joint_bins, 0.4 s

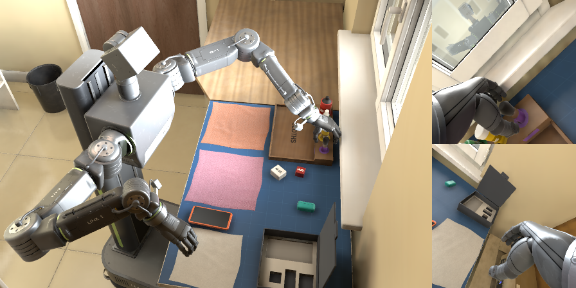R joints 77 99 -53 136 85 -76 40, 381 -345 227, 0 0 -100, 100 0 0, 52, tips 13 7 105, 18 71 106, 3 72 105, -10 72 102, -23 74 92. L joints 104 49 -119 90 55 -49 71, 648 293 87, 12 5 -99, -98 -18 -13, 53, tips 12 -6 105, 18 -72 105, 3 -71 106, -10 -72 102, -23 -73 91. Torso joints 619. Base. Camera 745 -858 1247, -29 62 -72, 92 38 -5

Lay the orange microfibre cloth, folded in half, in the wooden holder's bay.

121 83 116 143 84 110 182 164 128 128 128 128 128 128 128 128 128 128 128 128 128 128 128 142 134 125 157 132 116 132 167 128 128 128 128 128 128 128 128 128 128 128 128 128 128 128 128 128 128 128
